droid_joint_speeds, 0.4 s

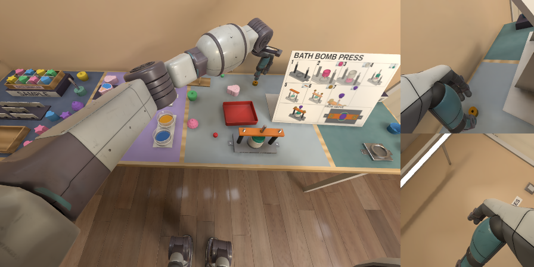R joints 40 51 45 133 73 -62 91, 528 -435 654, 63 78 4, 76 -62 20, 119, tips 21 -14 152, 30 130 154, 6 130 155. L joints 94 -1 -71 55 53 -57 20, 889 -255 85, -2 -5 -100, -81 58 -1, 44, tips 21 -26 153, 34 -90 154, 9 -90 154. Torso joints 467. Base. Head 4 59. Camera 191 5 591, 52 4 -85, 8 -100 0

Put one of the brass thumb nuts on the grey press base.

[0.00, 0.00, 0.00, 0.00, 0.00, 0.00, 0.00, 0.00, 0.000, 0.000, 0.000, 0.000, 0.000, 0.000, 0.000, 0.000, 0.000, 0.06, -0.07, -0.17, -0.21, 0.17, 0.14, -0.14, 0.63, 0.000, 0.000, 0.000, 0.000, 0.000, 0.000, 0.000, 0.000, 0.000, 0.001, 0.000, 0.000, 0.000, 0.00, 0.00]
